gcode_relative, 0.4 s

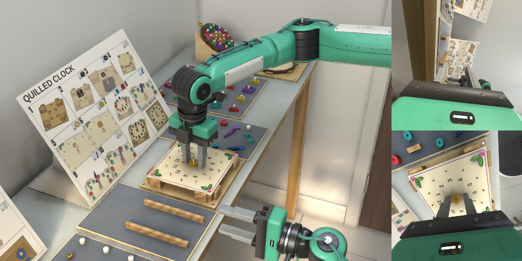R 630 13 47, 0 0 -100, -99 15 0, 34. L 476 188 59, 100 1 1, -1 1 100, 44. Base. Camera 207 874 768, 36 -75 -55, -91 -42 -3

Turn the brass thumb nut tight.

T1 G91 G1 X0.6 Y-0.9 Z-0.1 A-0.1 B0.1 C9.7 S33.7
